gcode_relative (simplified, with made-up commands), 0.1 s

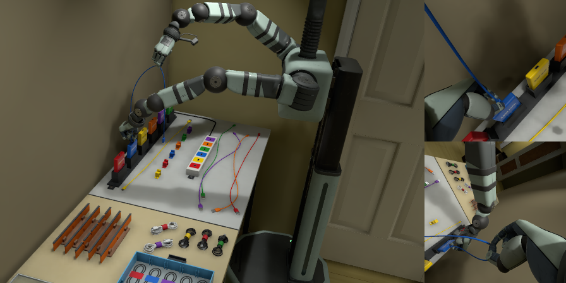R 600 106 412, 33 -4 -94, 12 99 0, 0, tips 15 34 91, 16 44 91, 5 38 53, -8 36 47. L 680 155 118, -16 -23 -96, -96 24 11, 0, tips 14 -37 103, 14 -49 105, 5 -38 52, -9 -36 47. Base. Camera 252 1654 945, 7 -88 -46, -99 -12 10

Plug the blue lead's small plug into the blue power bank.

T1 G91 G1 X0.2 Y0.4 Z-0.1
T2 G91 G1 X1.7 Y-1.2 Z3.0
